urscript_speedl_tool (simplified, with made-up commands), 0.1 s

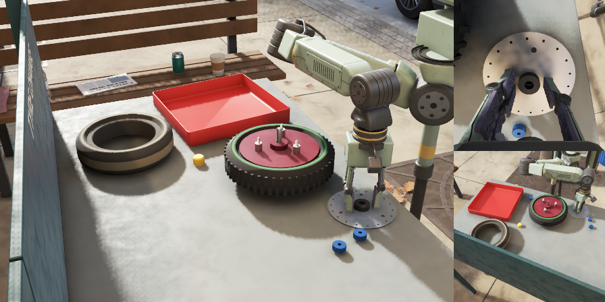R 256 644 917, 0 100 0, 100 0 -7, 42. Camera 1547, -2 49 87, 100 4 0

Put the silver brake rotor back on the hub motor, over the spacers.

speedl(in_tool([0.000, 0.000, 0.000, 0.00, 0.00, 0.00]), a=5)
rq_move(251)
